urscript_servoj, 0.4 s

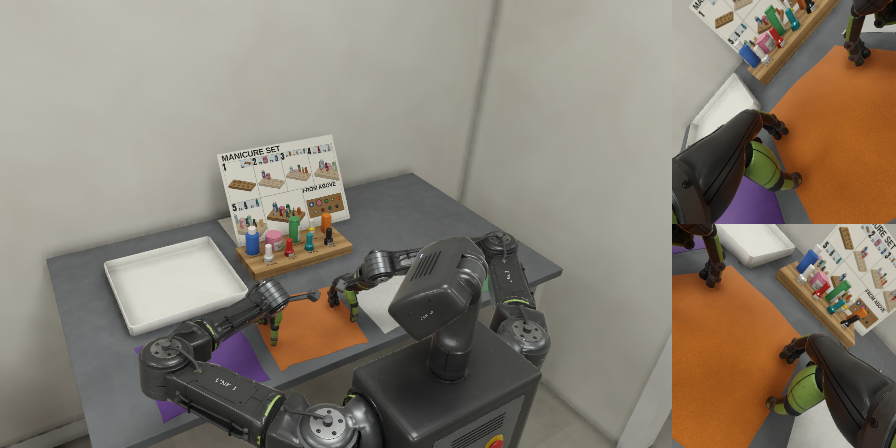R joints 94 41 -98 110 57 -69 71, 516 -122 18, -2 0 -100, 99 12 -2, 63, tips 15 8 125, 24 86 126, 6 86 125, -10 40 66, -21 39 59. L joints 92 36 -97 105 57 -64 63, 533 86 20, 1 0 -100, -97 26 -1, 62, tips 15 -8 125, 24 -86 126, 6 -85 125, -10 -40 66, -22 -39 60. Torso joints 275. Base. Camera -419 518 967, 72 -46 -51, -52 -86 5
servoj([1.6415, 0.7175, -1.7175, 1.9233, 0.9907, -1.1960, 1.2356]) # right
rq_move(88) # right
set_thumb([0.015, 0.008, 0.125]) # right
set_index([0.024, 0.086, 0.126]) # right
set_middle([0.006, 0.086, 0.125]) # right
set_ring([-0.010, 0.040, 0.066]) # right
set_little([-0.021, 0.039, 0.059]) # right
servoj([1.6135, 0.6355, -1.6850, 1.8342, 1.0003, -1.1224, 1.0917]) # left
rq_move(89) # left
set_thumb([0.015, -0.008, 0.125]) # left
set_index([0.024, -0.086, 0.126]) # left
set_middle([0.006, -0.085, 0.125]) # left
set_ring([-0.010, -0.040, 0.066]) # left
set_little([-0.022, -0.039, 0.060]) # left
set_torso([0.275])
set_base([0.000, 0.000, 0.0000])

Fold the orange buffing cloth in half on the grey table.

servoj([1.6301, 0.7153, -1.7212, 1.9206, 0.9775, -1.1902, 1.2410]) # right
set_index([0.025, 0.086, 0.126]) # right
set_little([-0.022, 0.039, 0.059]) # right
servoj([1.6029, 0.6327, -1.6884, 1.8311, 0.9882, -1.1171, 1.0967]) # left
set_middle([0.006, -0.084, 0.125]) # left
set_ring([-0.010, -0.041, 0.066]) # left
set_little([-0.021, -0.039, 0.060]) # left
set_base([0.000, 0.000, 0.0001])
